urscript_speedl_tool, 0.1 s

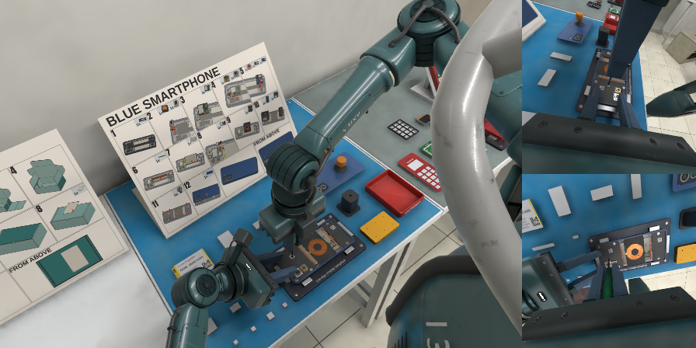R 19 619 375, 0 100 0, 81 0 59, 12. L -1 674 357, 68 55 49, 59 0 -81, 31. Base. Camera 1525, -5 75 66, 100 7 0

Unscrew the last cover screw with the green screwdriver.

speedl(in_tool([0.000, 0.000, 0.000, 0.00, 0.00, 0.00]), a=5) # right
rq_move(255) # right
speedl(in_tool([-0.013, 0.059, -0.022, -0.01, -0.50, -0.01]), a=5) # left
rq_move(117) # left
set_base([0.000, 0.000, 0.00])
